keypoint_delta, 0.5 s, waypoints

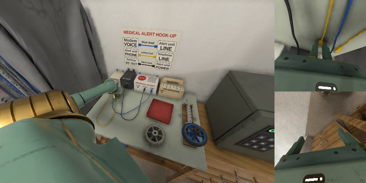R 451 636 -95, 0 100 0, -69 0 73, 110. L -171 595 608, 4 86 50, -100 0 8, 14. Base. Head 47 43. Camera 1411, 0 68 73, 100 0 0

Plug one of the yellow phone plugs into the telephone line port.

R500500500 L538433490519500497492500498 B500500500
